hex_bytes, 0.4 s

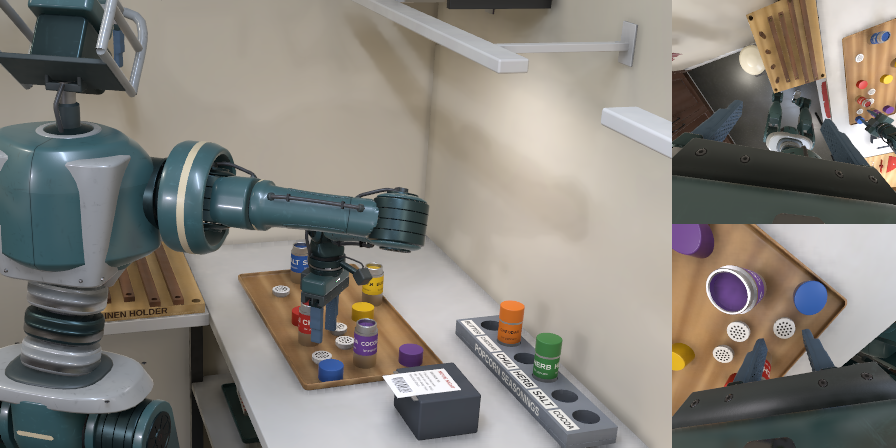R 11 860 1750, 0 100 -1, -42 -1 -91, 50. L -461 416 1991, 0 100 0, 97 0 -23, 110. Base. Camera 933, 1 35 94, 100 -4 0

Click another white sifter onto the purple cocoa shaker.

80480997C8008008008B6800800800800800800000800800800
